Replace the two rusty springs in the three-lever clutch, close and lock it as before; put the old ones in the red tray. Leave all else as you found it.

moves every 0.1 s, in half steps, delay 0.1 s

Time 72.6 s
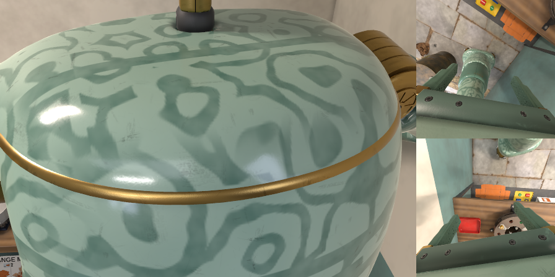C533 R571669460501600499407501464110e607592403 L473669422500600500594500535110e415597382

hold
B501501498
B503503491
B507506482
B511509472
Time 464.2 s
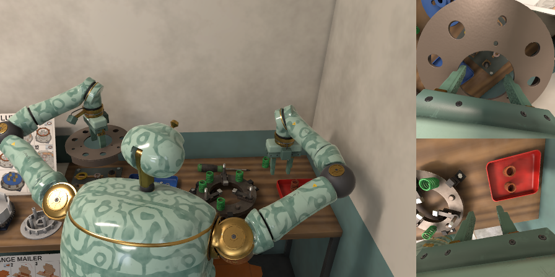C533 R563714519500600499600500508044e587664451 L404703546499600499444500583078e347667506

R375500465499496503500e485488524
R375500465
R375500465501498502500
R376502467501498502500
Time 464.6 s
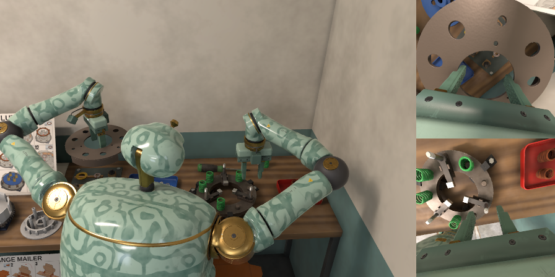C533 R537713513501600499600500510044e584662456 L404703546499600500444500583078e347667506

R376502467
R374500468499498503500
R373500466499496503500
R375500465
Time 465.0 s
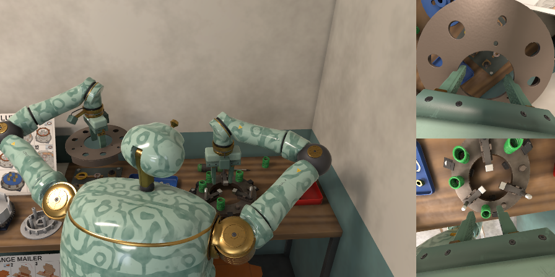C533 R512713506501600499599499511044e575660468 L404703546499600500444500583078e347667506

R375500465
R373500466501498504500
R373500466e403490557
R373500466499498503500
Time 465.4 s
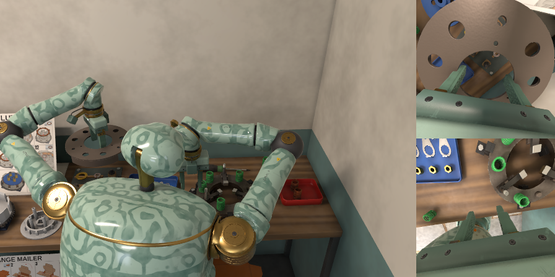C533 R486713500501600499599499513044e558658482 L404703546499600500444500583078e347667506

R375500465499496503500
R375498465
R375500465
R376502467501498502500
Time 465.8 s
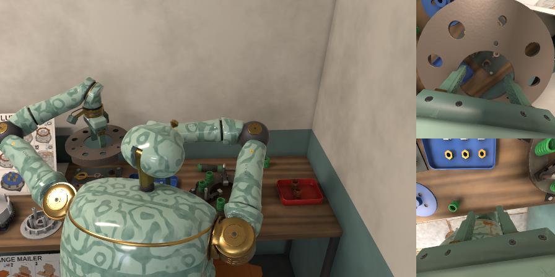C533 R461713493501600499599500515044e535656491 L404703546499600500444500583078e347667506

R378510468
R391524470499498503500
R430554479
R469572489501498504500
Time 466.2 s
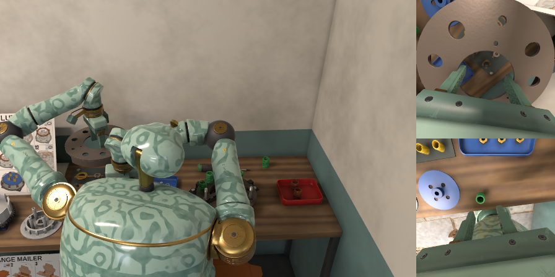C533 R437717488501600498599499516044e511656492 L404703546499600500444500583078e347667506

R492552494
hold
R499500496
hold
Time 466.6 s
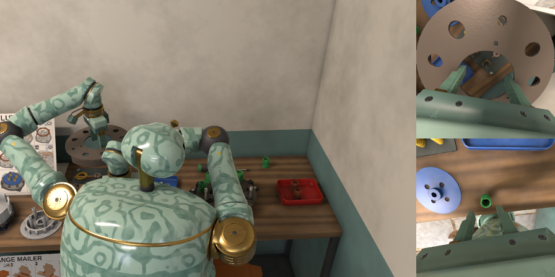C533 R435726487500600499599500517044e507662494 L404703546499600500444500583078e347667506

hold
hold
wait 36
R503534501
R503566503
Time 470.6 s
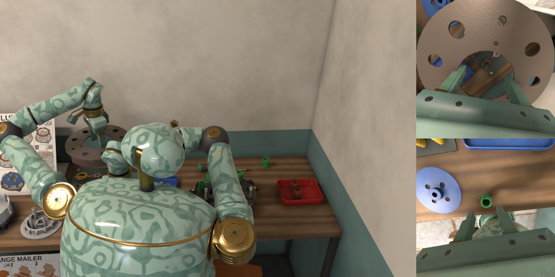C533 R435726487500600499599501517044e507662494 L404703546499600500444500583078e347667506

R504570501
R504552499
R501544497
R499538496
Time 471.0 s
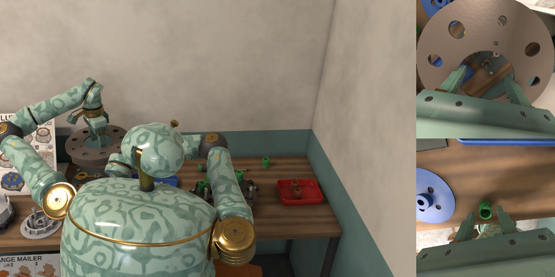C533 R436739488500600499599500517044e506669497 L404703546499600500444500583078e347667506

R499524498
hold
R501498497
R501498496500502500460
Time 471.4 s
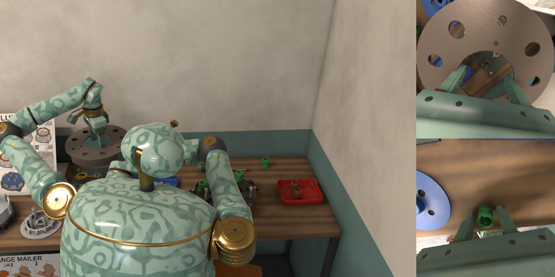C533 R436744488500600499599500517044e505673497 L404703546499600500444500583078e347667506

R501498497500502500460
R501498497500500500467
hold
R499496498
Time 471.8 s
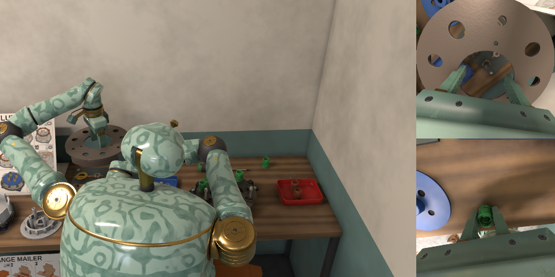C533 R436744487500600499599500516028e505673497 L404703546499600500444500583078e347667506

R499486498
R501474497
R501458497
R501446497
